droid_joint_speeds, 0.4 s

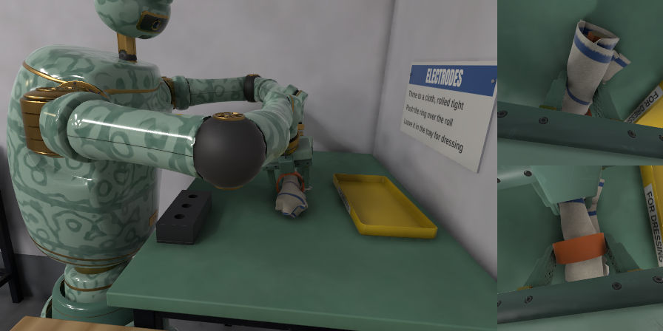R joints 103 28 -88 110 105 -78 16, 507 4 904, 18 41 -89, 98 -5 17, 67. L joints 109 32 -95 104 121 -89 6, 513 72 886, 3 -20 -98, 100 -4 4, 35. Torso joints 208. Base. Camera 446 -752 1184, -5 95 -30, 100 6 3

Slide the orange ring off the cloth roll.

[-0.02, 0.24, 0.03, 0.13, 0.05, 0.00, -0.12, 0.53, 0.00, 0.00, 0.00, 0.00, 0.00, 0.00, 0.00, 0.77, 0.000, 0.000, 0.000, 0.000]
